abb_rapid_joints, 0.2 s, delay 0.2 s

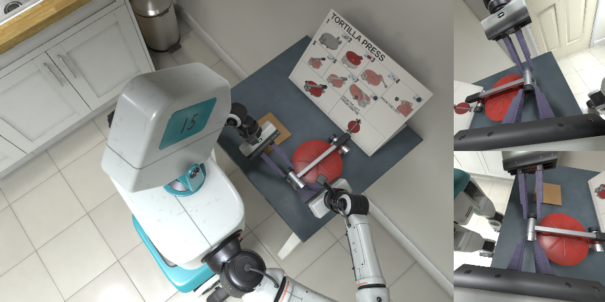R joints 75 63 -90 118 -81 56 -43, 383 -140 60, 0 53 -85, 100 2 0, 22. L joints 12 19 -34 123 -131 73 132, 380 -50 57, 22 -76 -61, -95 -4 -30, 29. Torso joints 393. Base. Camera 17 -288 1241, 19 32 -93, 80 -60 -4
T_ROB_R: MoveAbsJ [75.5,63.5,-90.3,118.3,-81.0,56.4,-43.1], vmax, fine, tool0;
T_ROB_R: g_MoveTo 22.1;
T_ROB_L: MoveAbsJ [12.2,19.2,-33.8,122.9,-130.8,72.5,132.3], vmax, fine, tool0;
T_ROB_L: g_MoveTo 29.2;
Set_torso [393.4];
Set_base [0.0,0.0,0.0];

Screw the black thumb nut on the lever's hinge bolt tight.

T_ROB_R: MoveAbsJ [75.5,63.5,-90.3,118.3,-81.0,56.4,-43.2], vmax, fine, tool0;
T_ROB_R: g_MoveTo 0.1;
T_ROB_L: MoveAbsJ [16.1,17.3,-32.0,118.0,-123.4,78.8,136.7], vmax, fine, tool0;
T_ROB_L: g_MoveTo 0.3;
